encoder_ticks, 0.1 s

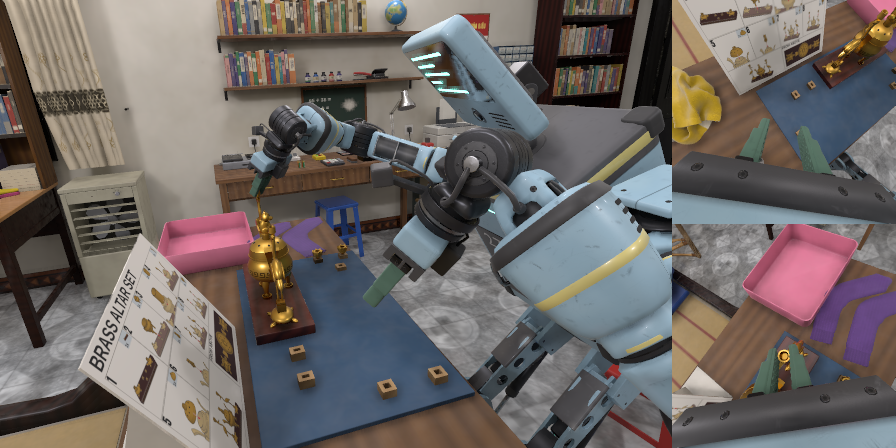R joints 145 54 -94 94 -111 99 80, 608 -411 266, 40 -41 -82, -71 -70 0, 15. L joints 108 50 -39 115 89 -96 -165, 516 212 275, 40 -41 -82, -71 -70 0, 40. Torso joints 326. Base. Camera 695 637 533, -26 -90 -34, -95 29 -5
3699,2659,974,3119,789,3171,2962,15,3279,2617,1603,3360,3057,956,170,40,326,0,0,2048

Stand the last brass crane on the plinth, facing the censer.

3691,2663,973,3127,784,3166,2969,0,3279,2618,1603,3360,3057,956,170,40,326,0,0,2048
